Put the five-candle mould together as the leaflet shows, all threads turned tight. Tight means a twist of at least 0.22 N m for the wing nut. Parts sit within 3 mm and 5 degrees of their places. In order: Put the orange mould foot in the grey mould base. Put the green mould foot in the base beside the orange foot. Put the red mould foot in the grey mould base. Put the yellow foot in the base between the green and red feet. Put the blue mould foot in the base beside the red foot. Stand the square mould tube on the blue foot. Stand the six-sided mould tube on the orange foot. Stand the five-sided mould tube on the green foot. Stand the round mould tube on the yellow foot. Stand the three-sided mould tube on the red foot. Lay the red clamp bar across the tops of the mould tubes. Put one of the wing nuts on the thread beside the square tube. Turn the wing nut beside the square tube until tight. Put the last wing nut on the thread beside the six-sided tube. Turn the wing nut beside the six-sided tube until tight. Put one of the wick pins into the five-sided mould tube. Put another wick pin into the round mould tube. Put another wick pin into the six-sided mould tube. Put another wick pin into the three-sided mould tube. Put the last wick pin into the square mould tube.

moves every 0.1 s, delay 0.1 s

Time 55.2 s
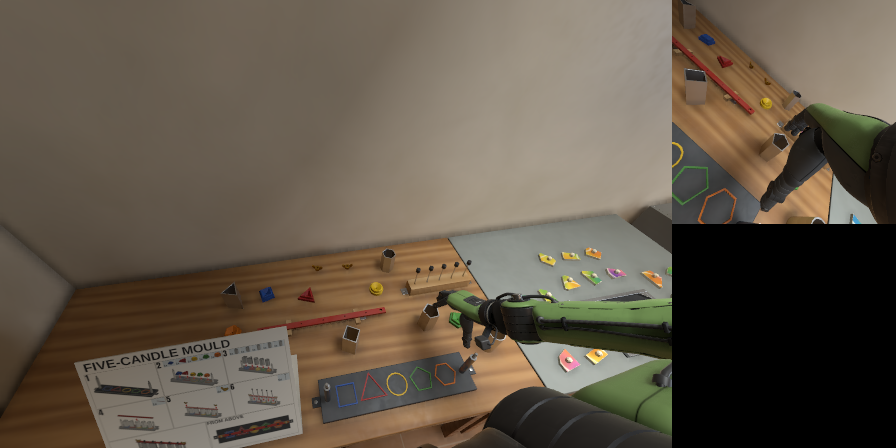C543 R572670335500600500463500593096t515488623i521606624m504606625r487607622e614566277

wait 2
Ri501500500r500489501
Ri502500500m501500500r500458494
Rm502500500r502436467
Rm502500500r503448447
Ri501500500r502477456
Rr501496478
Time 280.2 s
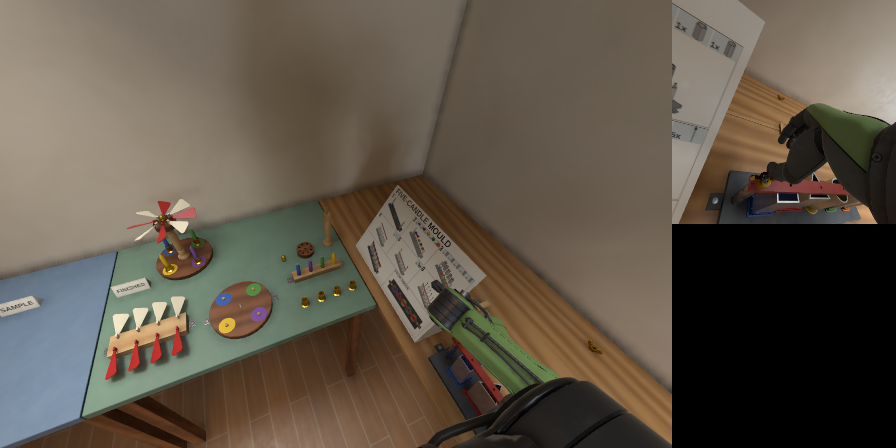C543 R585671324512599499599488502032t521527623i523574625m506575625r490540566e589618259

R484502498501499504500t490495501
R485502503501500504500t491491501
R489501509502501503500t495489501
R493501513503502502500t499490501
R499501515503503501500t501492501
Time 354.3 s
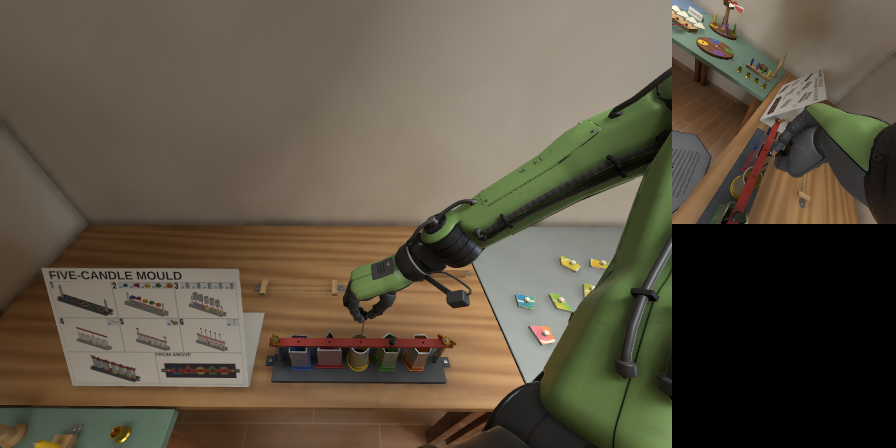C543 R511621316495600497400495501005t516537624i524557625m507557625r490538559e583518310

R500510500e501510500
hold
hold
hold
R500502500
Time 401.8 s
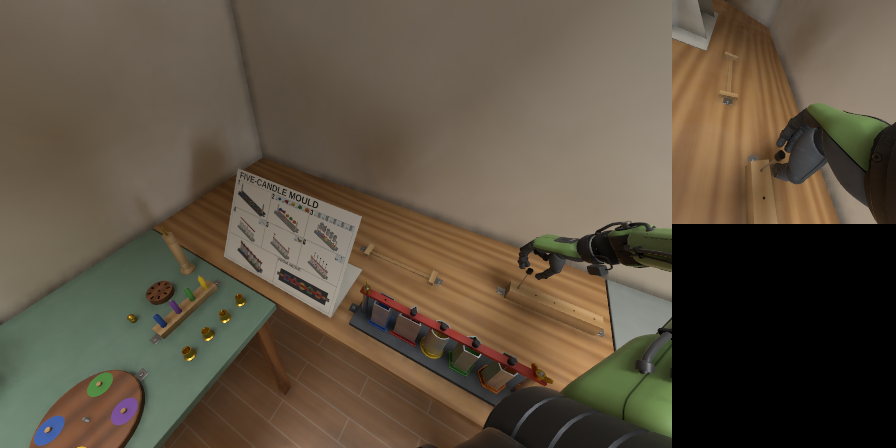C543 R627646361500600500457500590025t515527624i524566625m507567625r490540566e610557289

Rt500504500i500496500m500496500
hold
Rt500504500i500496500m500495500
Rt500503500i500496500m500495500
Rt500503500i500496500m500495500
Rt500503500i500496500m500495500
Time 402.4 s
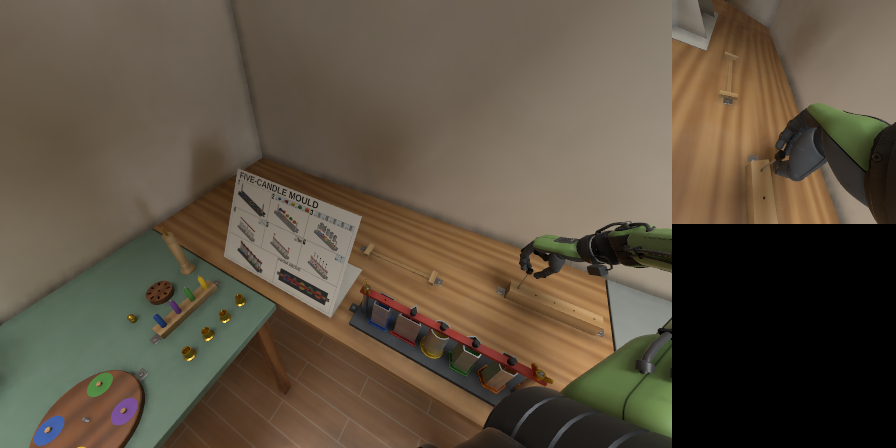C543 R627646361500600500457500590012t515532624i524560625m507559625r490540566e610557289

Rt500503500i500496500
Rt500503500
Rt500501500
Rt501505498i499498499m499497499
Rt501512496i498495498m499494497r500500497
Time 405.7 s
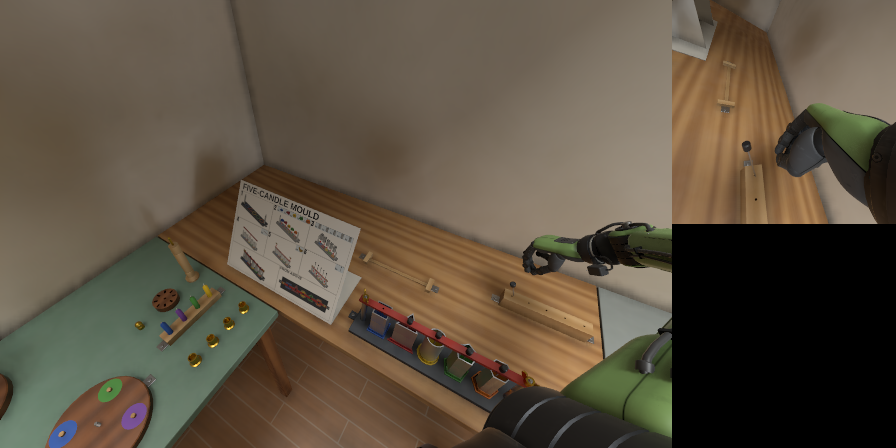C543 R627646361500600500457500590000t516542622i523553624m506551623r490538559e610557289

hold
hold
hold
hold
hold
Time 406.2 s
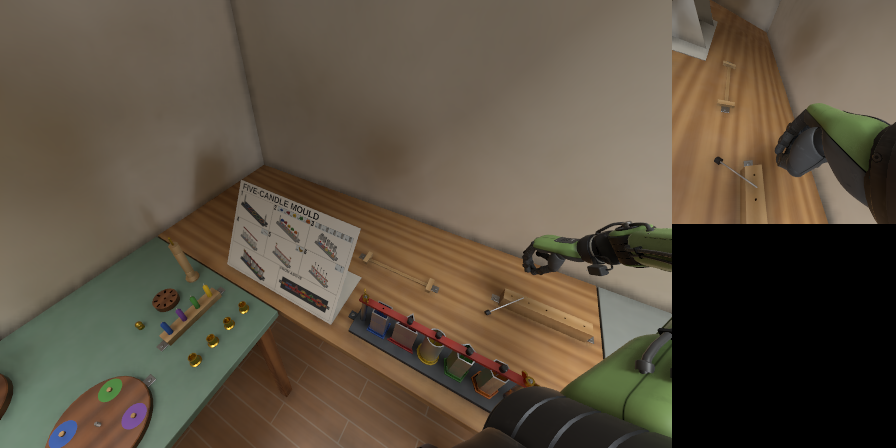C543 R627646361500600500457500590000t516542622i523553624m506551623r490538559e610557289

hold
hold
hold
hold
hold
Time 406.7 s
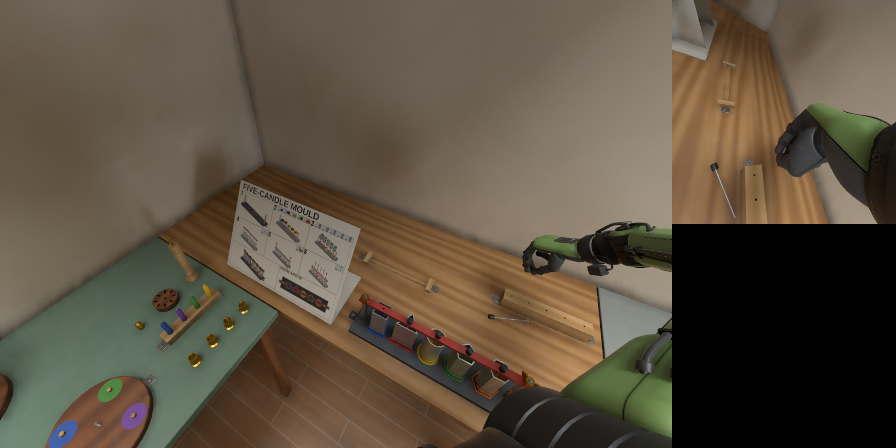C543 R627646361500600500457500590000t516542622i523553624m506551623r490538559e610557289

hold
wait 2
Rt500497501i500506502m500497497
Rt499481505i500521505m499490485r500500501
Rt499464505i499539504m499489468r500501503
Rt500452501i496540500m500493462r500502506
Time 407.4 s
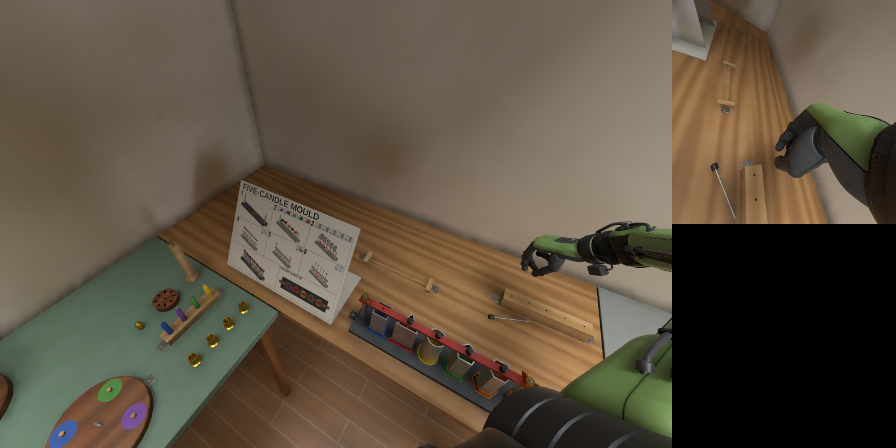C543 R627646361500600500457500590017t515525626i523574629m505541607r490538560e610557289

Rt500463497i493530496m501502468r500502506
Ri494517495m501504483
Rt500491498i496508497
Rm501501498
hold
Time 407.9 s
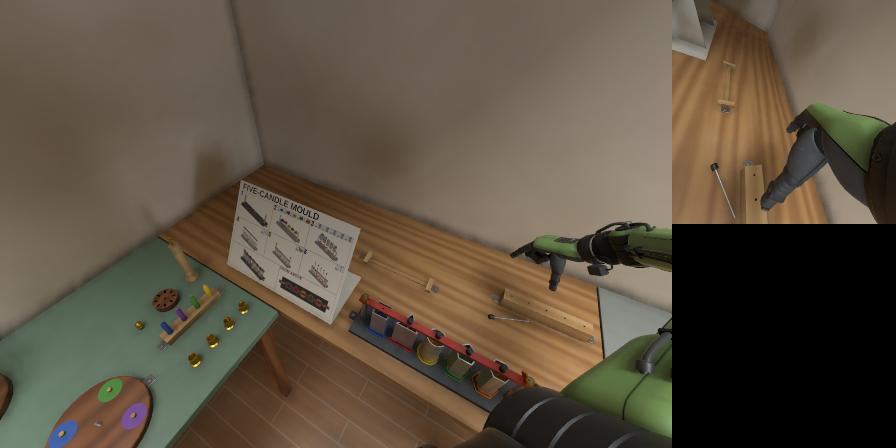C543 R627646361500600500457500590072t515488623i515605624m506544574r490540566e610557289

Rt500501500i500498501
R497505499500503500500t500509502i500485502
R494512497500506500500t500515501i500483501
R490521494499510501500t500515501i500487500
R487526492499514501500t500511500i500490500
R485529490499516501500t500511500i500487500
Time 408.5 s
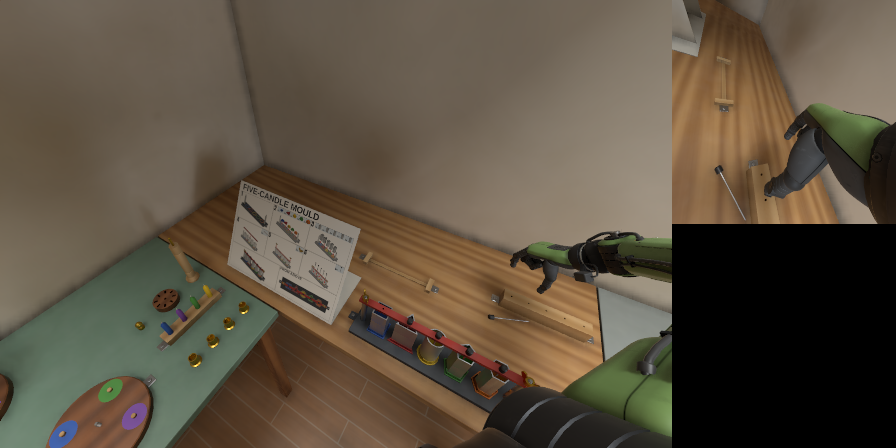C543 R623654359499600499470500595046t515504625i515587625m507544574r490540566e611559287

R484527489500517501500t500512500i500487500
R482525487500517501500t500511500i500488500
R482522486500516501500t500510500i500490500
R482519486500515501500t500509500i500495500
R484516487500514501500t500509500i500496500
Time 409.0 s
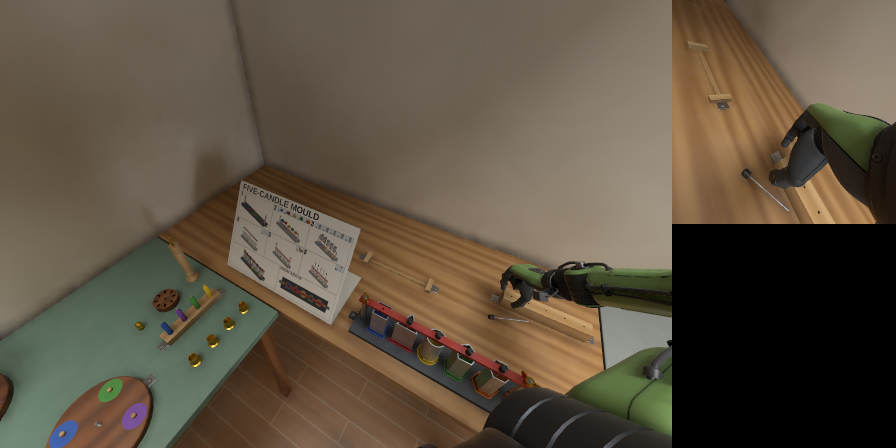C543 R614666352497600500498500600022t515520625i515569625m507543574r490540566e613563282

R487512489500511501500t500501499i500495499
R490508491500508501500t500506498i501489498m500500498r500500498
R494504495500505501500t500502500i500498500m499500500r499500500
Rt501509499i501495499m500500499r500500499
Rt500500501i499505501m500500501r500500501
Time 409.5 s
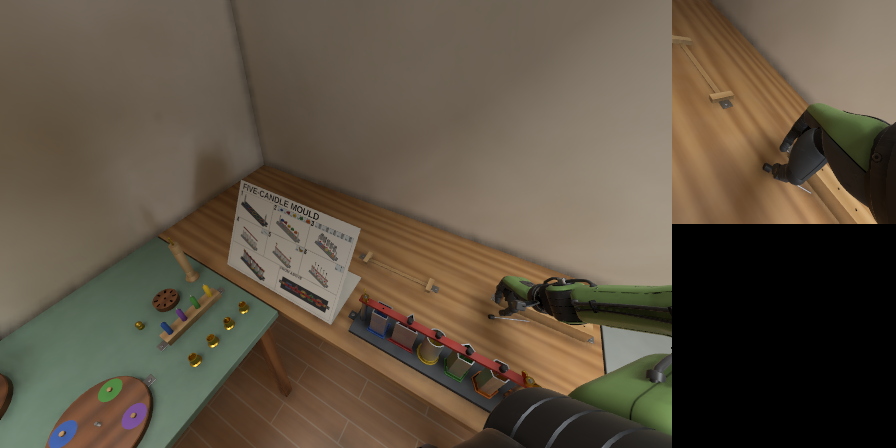C543 R610670348495600500512500599011t515527624i516563625m506543573r490540565e613564280

Rm500500501
Ri499505501
R499503500
R499509500e501511498
R500518500e501520497
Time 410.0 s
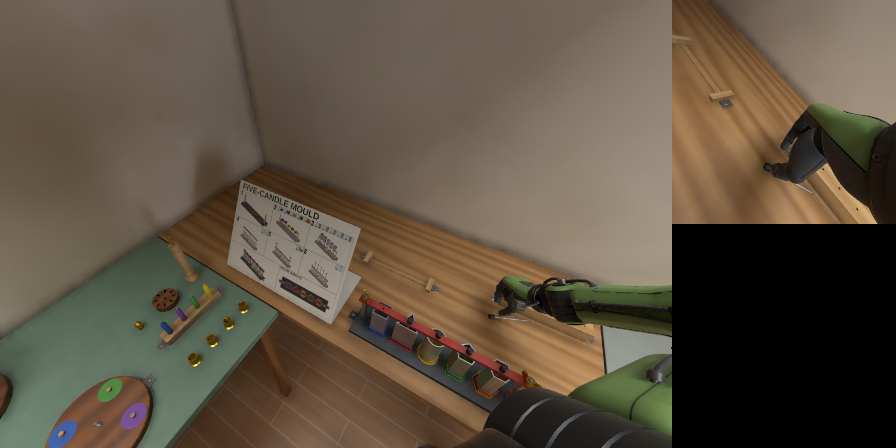C543 R610670348495600500511500599014t515526624i515567625m506544574r490540566e614563280

R500525500e501526496
R500528501500500500500e501529495
R500526501e501526497
R500520501e499519503
R500511501e499510504
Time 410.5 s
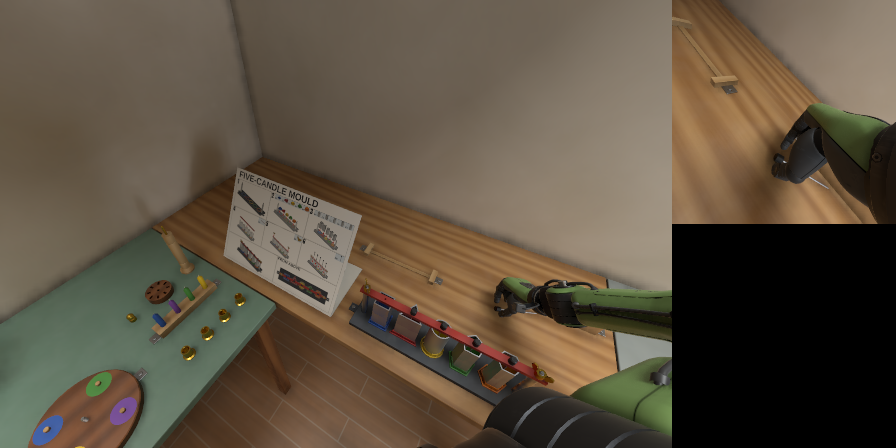C543 R610670348495600501511500599014t515526624i515567625m506544574r490540566e614564279

R499503501e499503502
Rt500501500
hold
hold
Rt500506500i500496500
hold
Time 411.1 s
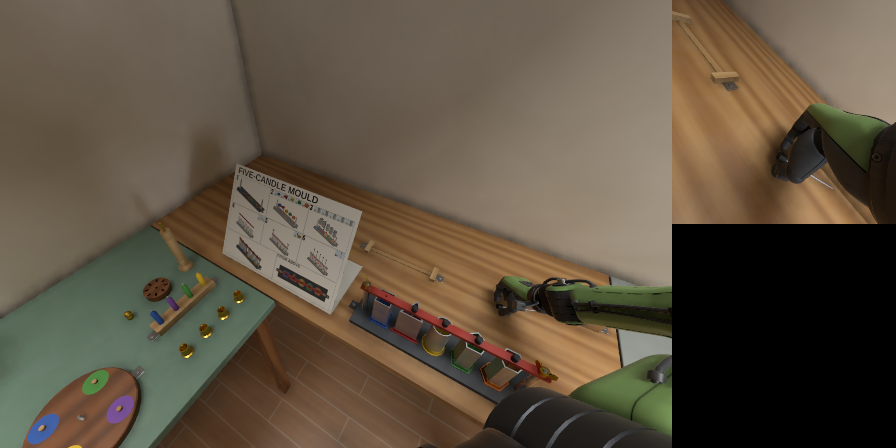C543 R610670349495600501511500599012t515528625i515566626m506543574r490540566e614564279

Rt500506500i500495500
Rt500505500i501494500
Rt500505500
Rt500505500i501493500
Rt500505500i501493500
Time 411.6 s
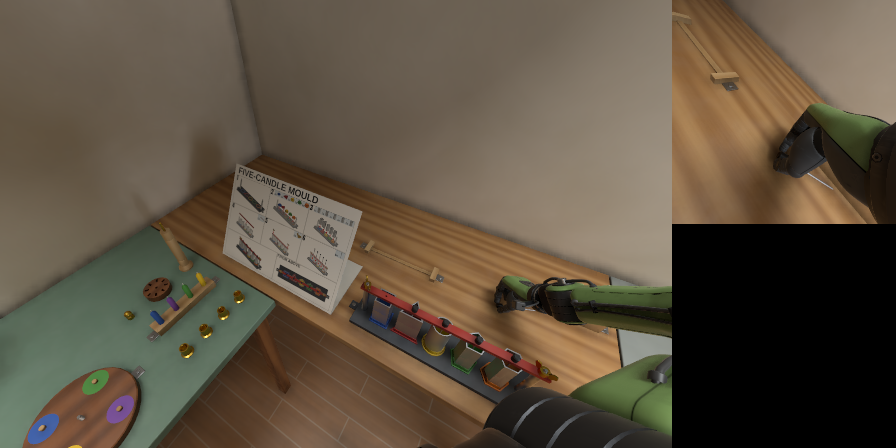C543 R610670349495600501511500599003t515535625i516561626m506543574r490540566e614564279

Rt500502499i500496499
Rt500507498i501492497m500500498r500500498
Rt500508497i501491496m500500497r500500497
Rt500510497i501490497
Rm500500497r500500497
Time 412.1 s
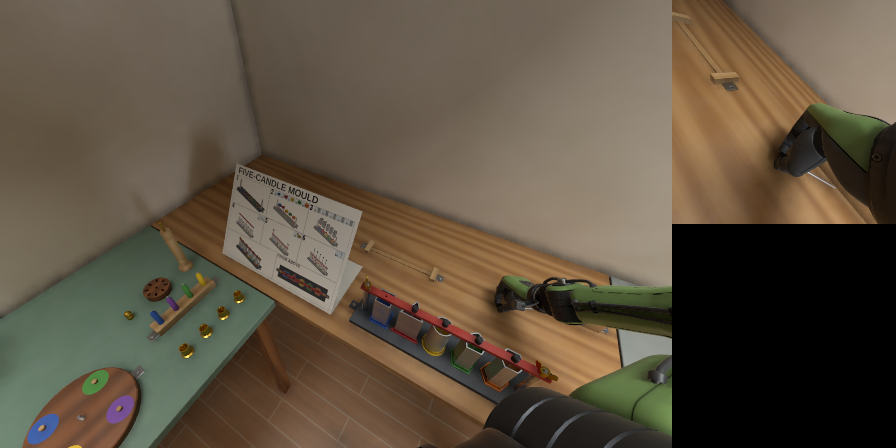C543 R610670349495600501511500599001t515536625i516559626m506544572r490540563e614564279

Rt501509498m500500497r500500497
Rm500500497
Rm500500497r500500497
Rt501509497i501494498r500498499
Rt501507498
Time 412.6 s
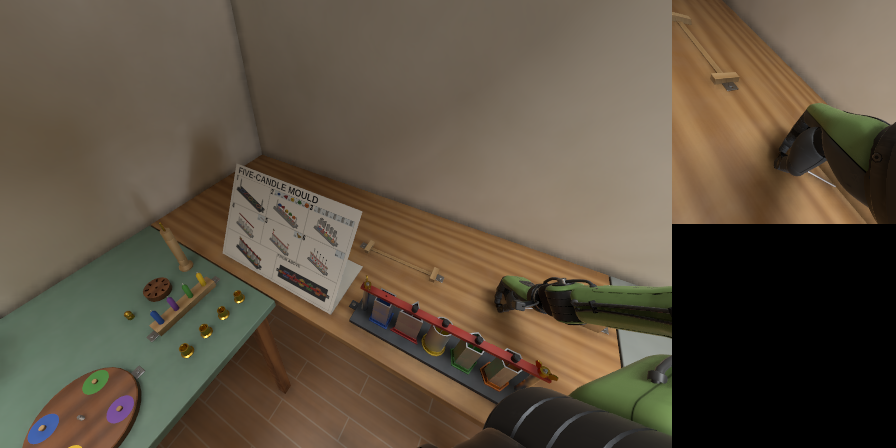C543 R610670349495600501511500599001t515536625i516559626m506544568r490540559e614564279

Rr500499499
Rr500499499
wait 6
R500500499
R500495499e500494500
R500486499e500486500
R500477499e500477502
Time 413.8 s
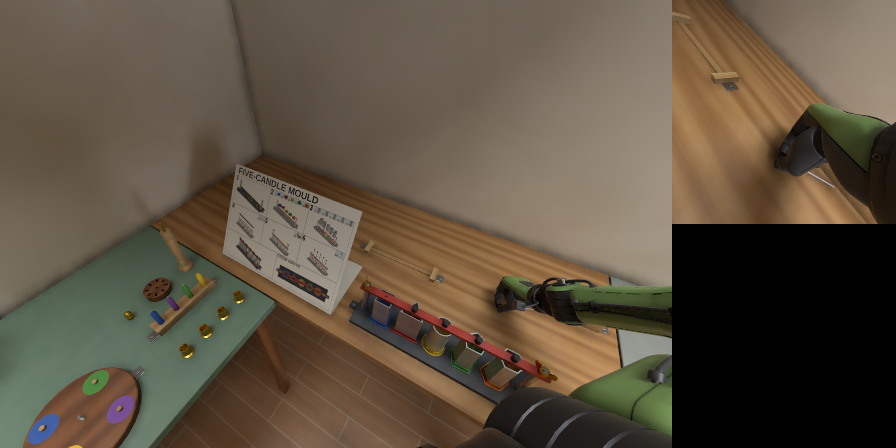C543 R610670348495600500511500599001t515536625i516560626m506544567r490538559e613564279

R500471499e499473504
R500470499e499472505
R500472499e499474503
R500476498e501478498
R500484497e502486494
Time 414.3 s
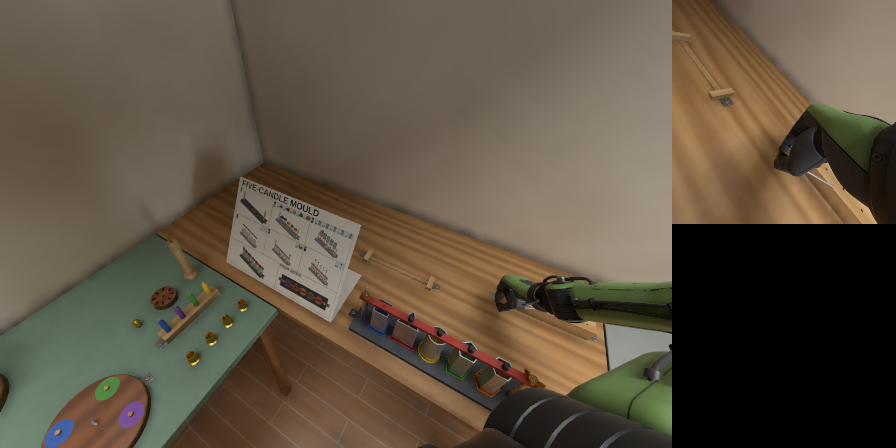C543 R610670349495600500511501599001t515536625i516560626m506544567r490538559e613563280

hold
hold
hold
hold
hold
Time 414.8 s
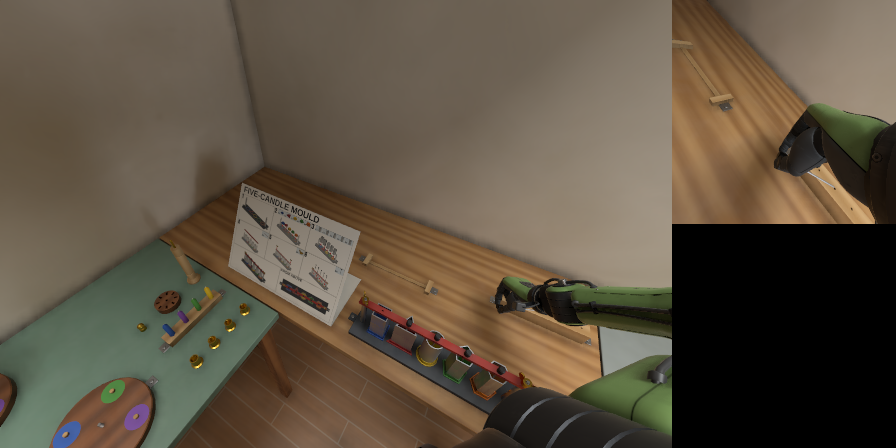C543 R610670348495600500511500599001t515536625i516560626m506544567r490538559e613564279

R499497500
R499491500e500492500
R500484500e500484500
R500479500e500479500
R500480499e500481499
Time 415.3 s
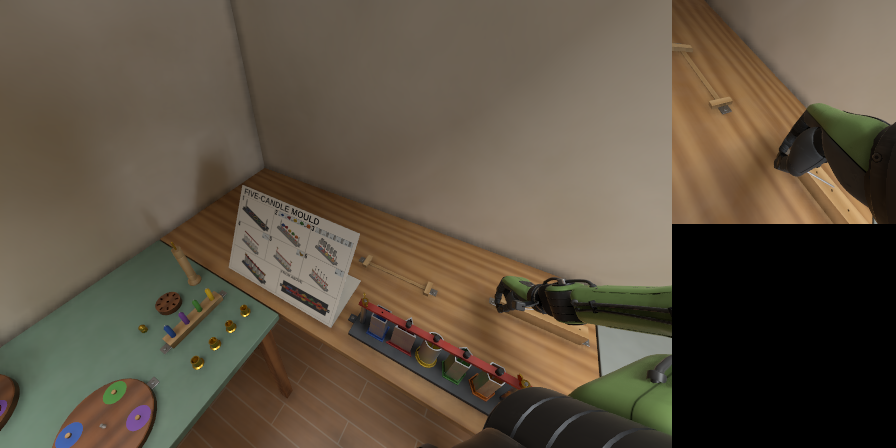C543 R610670348495600500511500599001t515536625i516560626m506544567r490538559e613564279

R499487499e500488499
hold
hold
hold
hold
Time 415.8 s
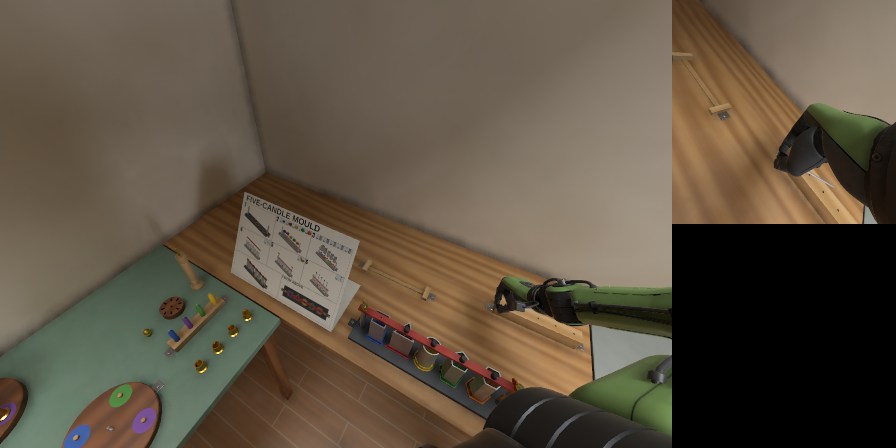C543 R610670348495600500511500599001t515536625i516560626m506544567r490538559e613564279

R500499500
B502500504
B510500516
B520501534
R497500503 B530501551
